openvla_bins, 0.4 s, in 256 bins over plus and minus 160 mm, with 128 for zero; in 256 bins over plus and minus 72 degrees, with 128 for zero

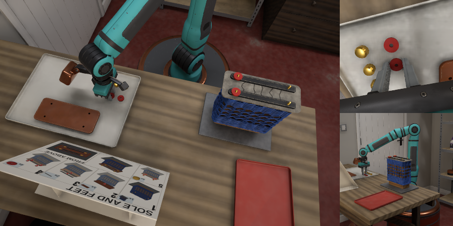R -237 -74 905, -4 41 91, -24 88 -40, 26. Base. Camera 826, 5 -40 -91

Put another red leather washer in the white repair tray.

129 128 128 128 128 128 0 128 128 128
